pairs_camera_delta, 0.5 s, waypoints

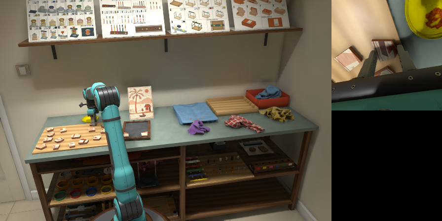R -525 87 1944, 3 91 42, 0 -42 91, 45. Base. Camera 905, -3 -91 -42

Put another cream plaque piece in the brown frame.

position x=+16 y=-27 z=-23 rotation rx=-0.1 ry=+0.0 rz=+0.0 grip=-6 | base forward=+0 left=+0 turn_left=+0.0
